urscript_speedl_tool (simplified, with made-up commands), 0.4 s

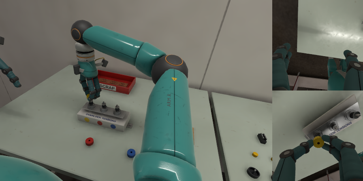R -157 369 517, 0 100 -2, 69 -1 -72, 17, tips 0 -17 145, 12 18 146, -12 17 146. L -456 302 478, 0 100 0, 99 0 -15, 126, tips 0 75 145, 12 -74 147, -12 -74 147. Base. Camera 482, 4 55 84, 100 -6 0

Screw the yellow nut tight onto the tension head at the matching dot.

right: speedl(in_tool([-0.001, 0.000, 0.015, 0.00, 0.00, 0.00]), a=5)
right: rq_move(250)
right: set_thumb([0.000, 0.000, 0.000])
right: set_index([0.000, 0.000, 0.000])
right: set_middle([0.000, 0.000, 0.000])
left: speedl(in_tool([0.000, 0.000, 0.000, 0.00, 0.00, 0.00]), a=5)
left: rq_move(0)
left: set_thumb([0.000, 0.000, 0.000])
left: set_index([0.000, 0.000, 0.000])
left: set_middle([0.000, 0.000, 0.000])
set_base([0.000, 0.000, 0.000])
